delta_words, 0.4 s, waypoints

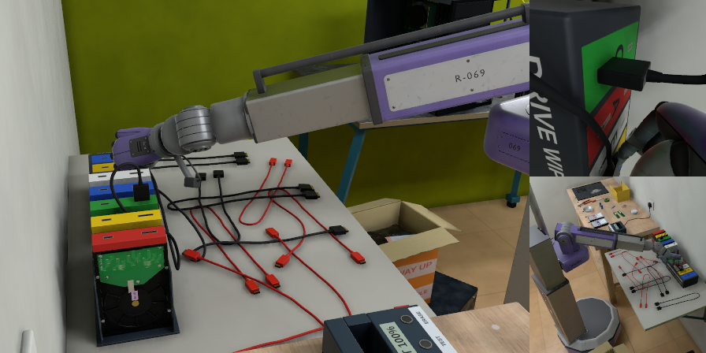R -258 514 1117, -21 56 80, -96 3 -27, 1, tips 15 34 121, 15 66 123, 7 33 71, -8 29 64, -17 31 57. Base. Camera 604, 1 43 90, 100 -2 0

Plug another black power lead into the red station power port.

R up 4 tipaway 0 close 1t504530484i506467487m500500499r499500500l500500501 B500500500
